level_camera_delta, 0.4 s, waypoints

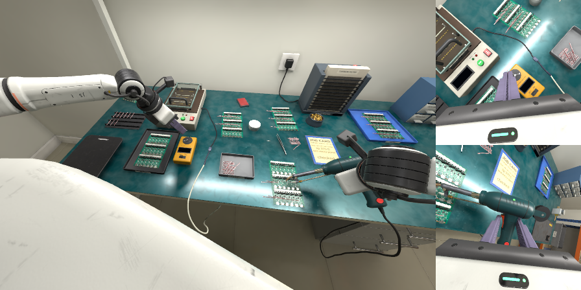R 406 401 215, 55 76 35, 79 -60 7, 43. L -145 444 453, 31 91 29, 68 0 -74, 1. Base. Head 27 50. Camera 522, 0 76 64, 100 0 0

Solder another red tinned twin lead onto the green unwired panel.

R500500500500500500495 L639500417494549509501 B500500500 E499500
